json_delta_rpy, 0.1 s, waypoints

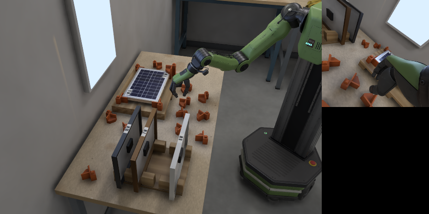R 663 -338 96, 3 4 -100, 82 -57 0, 24, tips 14 27 125, 23 66 125, 6 66 125, -10 40 66. Base. Camera 1465 498 972, -48 -60 -64, -78 63 0

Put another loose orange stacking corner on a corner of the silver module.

{"arm": {"position": {"x": 14.0, "y": 33.6, "z": -13.9}, "rotation": {"roll": 2.7, "pitch": -2.3, "yaw": 1.6}, "grip": 0.26, "thumb": {"thumb_x": 0.0, "thumb_y": -0.3, "thumb_z": 0.0}, "index": {"index_x": -0.4, "index_y": -0.6, "index_z": 0.7}, "middle": {"middle_x": -0.3, "middle_y": -0.5, "middle_z": -0.1}, "ring": {"ring_x": -0.1, "ring_y": 0.4, "ring_z": -0.7}}}
